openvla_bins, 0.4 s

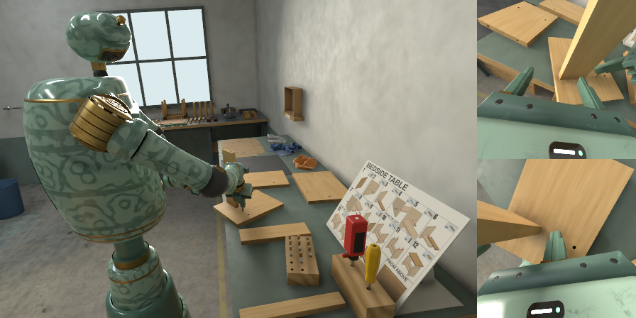R 19 200 1180, 19 71 68, 96 2 -30, 0. L -104 146 1257, 85 30 43, 35 29 -89, 86. Base. Camera 1443, -7 -94 -32

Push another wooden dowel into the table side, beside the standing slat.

127 122 126 128 128 128 0 128 128 128 128 128 128 199 128 128 128
